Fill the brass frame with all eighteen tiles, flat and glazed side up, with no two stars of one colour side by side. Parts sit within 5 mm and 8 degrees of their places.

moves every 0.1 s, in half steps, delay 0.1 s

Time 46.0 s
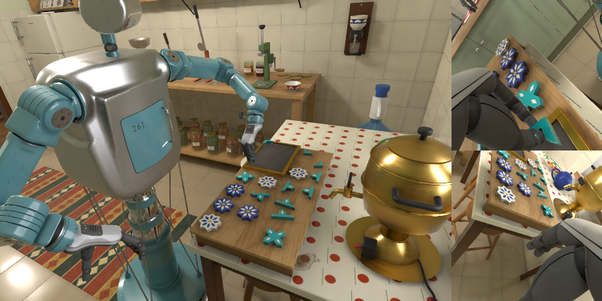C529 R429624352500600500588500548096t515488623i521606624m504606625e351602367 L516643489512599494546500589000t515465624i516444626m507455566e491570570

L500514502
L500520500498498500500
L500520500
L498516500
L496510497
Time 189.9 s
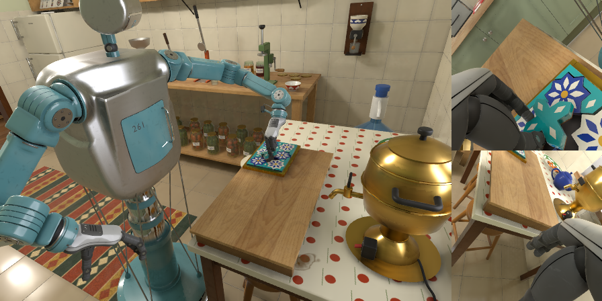C529 R429624352500600500588500548096t515488623i521606624m504606625e351602367 L540641496507600495546501589007t515467624i516435626m507456565e499572560

hold
L500500500
hold
L502502502502496502500e502494498
L504504503500492508500e505496495
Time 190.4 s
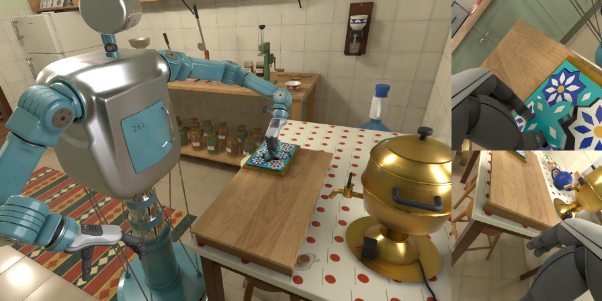C529 R429624352500600500588500548096t515488623i521606624m504606625e351602367 L540641496506600496546501589007t515467624i516435626m507456565e499571560

L504506503498492508500
L502506502499496506500
L502508500
L500510500
L500512498
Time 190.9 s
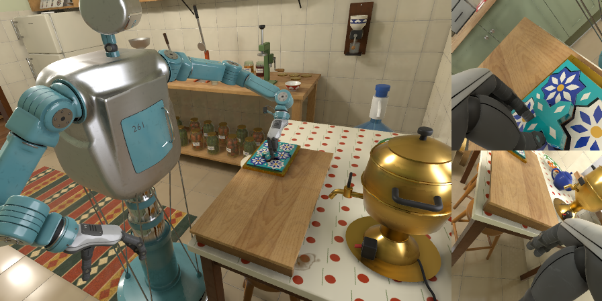C529 R429624352500600500588500548096t515488623i521606624m504606625e351602367 L541643497502600496543503590007t515467624i516435626m507456565e500572558

L500512498
L502512500
L502510500
L500506500
hold
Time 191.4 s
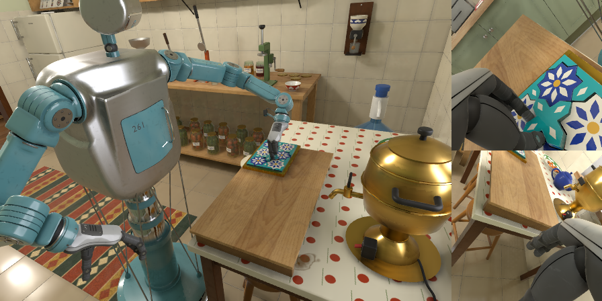C529 R429624352500600500588500548096t515488623i521606624m504606625e351602367 L541646497502600496543503590007t515467624i516435626m507456565e500573557

L500500500
hold
hold
Lt500497499i500503499
Lt499500500i500501500
Lt500501500i500499500
